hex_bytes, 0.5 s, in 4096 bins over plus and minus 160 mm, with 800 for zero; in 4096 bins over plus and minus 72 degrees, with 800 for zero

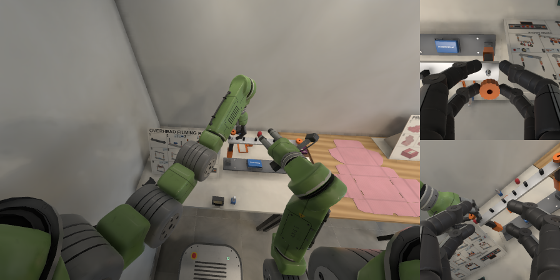R 225 413 334, 7 50 86, 75 55 -38, 45, tips 19 -31 147, 18 30 146, -18 30 146, -18 -30 146. L 114 547 486, -1 100 0, -100 -1 8, 21, tips 19 19 147, 18 -19 146, -18 -20 147, -18 20 147. Base. Camera 1667, 0 77 64, 100 0 0

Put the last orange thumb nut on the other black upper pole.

7FF8007FB800800800A5F8008008008008008008008008008008008008007E7956800800800D40800800800800800800800800800800800800800800800
